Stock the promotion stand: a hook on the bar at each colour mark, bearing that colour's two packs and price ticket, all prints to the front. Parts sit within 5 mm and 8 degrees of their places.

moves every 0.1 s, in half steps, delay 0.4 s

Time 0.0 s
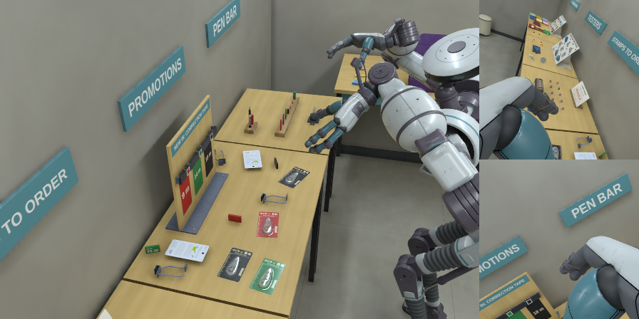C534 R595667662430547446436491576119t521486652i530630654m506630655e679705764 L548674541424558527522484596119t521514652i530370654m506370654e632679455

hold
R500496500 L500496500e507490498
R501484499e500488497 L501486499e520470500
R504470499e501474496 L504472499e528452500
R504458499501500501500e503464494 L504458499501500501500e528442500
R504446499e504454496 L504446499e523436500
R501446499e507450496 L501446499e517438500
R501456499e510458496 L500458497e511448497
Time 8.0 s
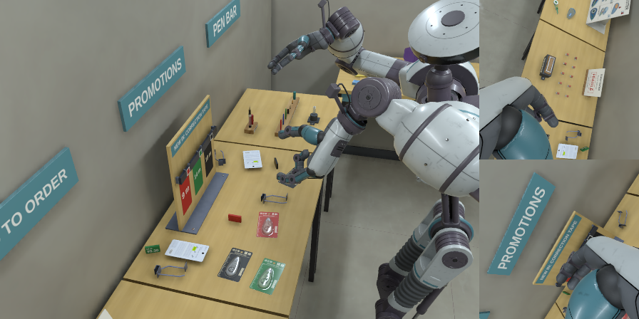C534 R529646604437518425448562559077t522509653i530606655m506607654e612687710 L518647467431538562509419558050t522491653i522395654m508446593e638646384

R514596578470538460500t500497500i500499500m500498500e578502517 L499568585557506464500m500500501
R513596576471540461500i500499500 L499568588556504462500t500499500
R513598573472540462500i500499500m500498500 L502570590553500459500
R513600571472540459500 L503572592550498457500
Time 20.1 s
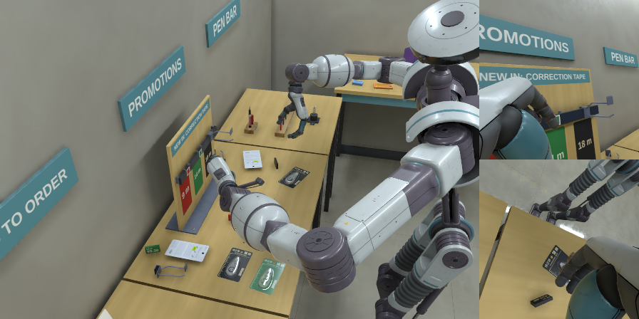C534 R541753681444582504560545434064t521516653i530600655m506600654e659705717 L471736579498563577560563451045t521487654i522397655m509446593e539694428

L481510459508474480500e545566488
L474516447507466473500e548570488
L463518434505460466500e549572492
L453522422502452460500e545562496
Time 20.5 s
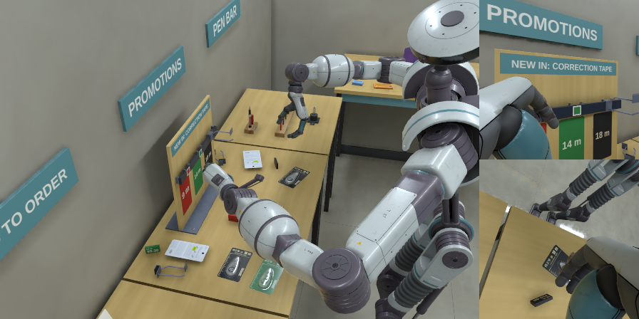C534 R540753681443582504560545434064t521516653i530600655m506600654e659705717 L468737571495564577576552462045t521487654i522397655m509446593e548706422

L448526416501446459500e531546502
L445528419499442460500e516534510
L446536423495440462500
L445534427492438465500
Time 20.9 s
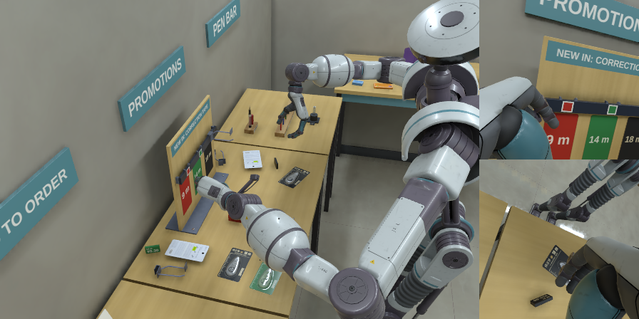C534 R541753681444582504560545434064t521516653i530600655m506600654e659705717 L461741558489562578593534485045t521487654i522397655m509446593e558719419

L445536433490438468500
L447540440482438469500
L448540444477438472500e446518570
L451542450474436475500e441514582
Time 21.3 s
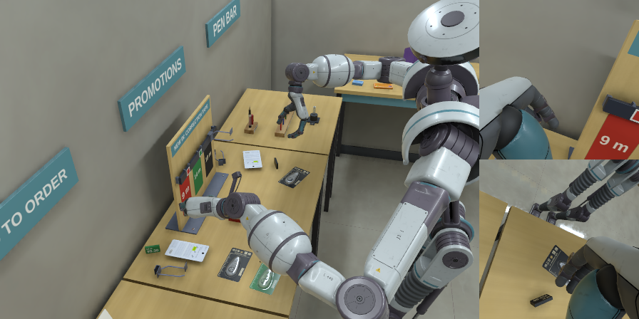C534 R541753681443582504560545434064t521516653i530600655m506600654e659705717 L449747541478567570597505526045t521487654i522397655m509446593e562726420

L453546457476436479500e441518590
L456556463477434486500e447526599
L458570465479434493500e455530601
L464578474480440500500e466530595
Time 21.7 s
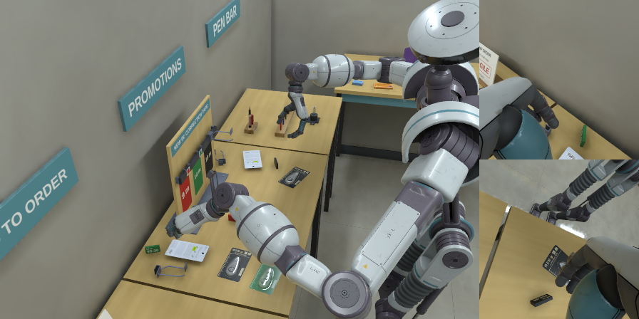C534 R540753681444582504560545434064t521516653i530600655m506600654e659705717 L438756526466580550575491565045t521487654i522397655m509446593e556732431

L471582481483454503500e477526581
L483570489489474503500
L491546497494490503500
L496520501
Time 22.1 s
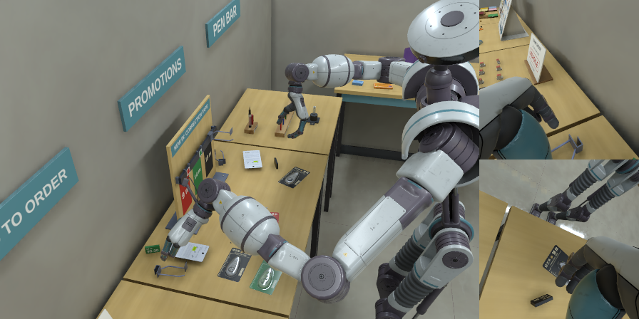C534 R540753681444582504560545434064t521516653i530600655m506600654e659705717 L428769516458588521536495593045t521487654i522397655m509446593e546737449

hold
hold
hold
L501502501
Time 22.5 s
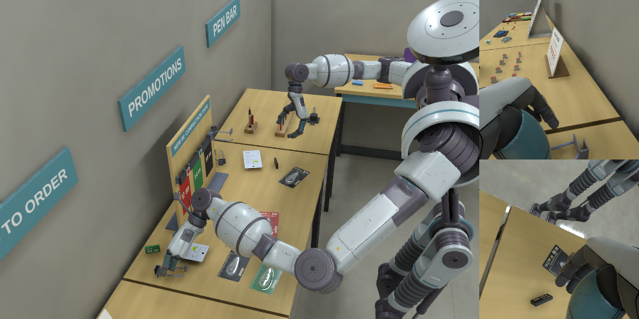C534 R540753681444582504560545434064t521516653i530600655m506600654e659705717 L425782513454588508520501598045t521487654i522397655m509446593e544742461

Lt500497500
L499510499t500494500i500504500
L496522499t500493500i500505500
L496532499
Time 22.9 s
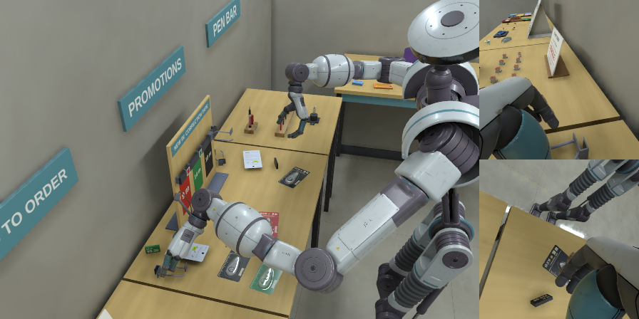C534 R540753681444582504560545434064t521516653i530600655m506600654e659705717 L425782513454588508520502598045t521487654i522397655m509446593e544742461

L496532499t500496500i500505500
L497526500t500497500i500505500
L500518500t500497500i500505500
Lt500496500i500505500
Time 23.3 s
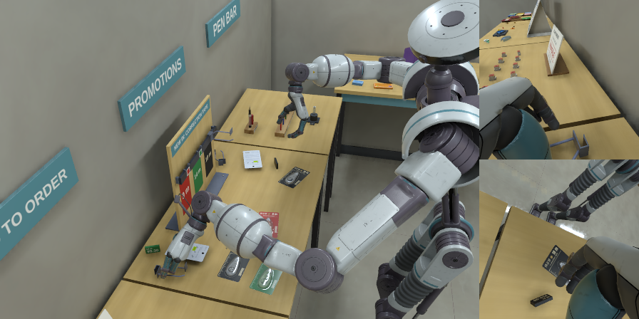C534 R541753681444582504560545434064t521516653i530600655m506600654e659705717 L424786513454588508520502598037t521481654i522401655m509446593e544743462

L500506500t500496500i500505500
Lt500495500i501505500
Lt500495500i501505500
Lt500494500i501505500
